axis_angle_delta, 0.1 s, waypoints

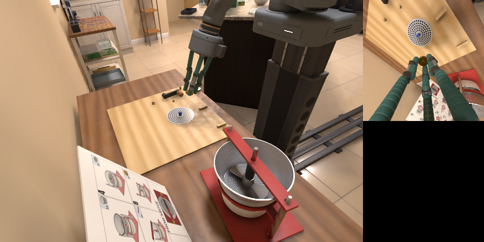R 498 21 160, 36 -2 -93, -93 4 -36, 27. Camera 785 586 533, -30 -71 -63, -89 44 -7

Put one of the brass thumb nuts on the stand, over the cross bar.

position: 1.5 6.2 1.8; rotation: -0.25 0.39 0.88 10.7; gripper: 1.9
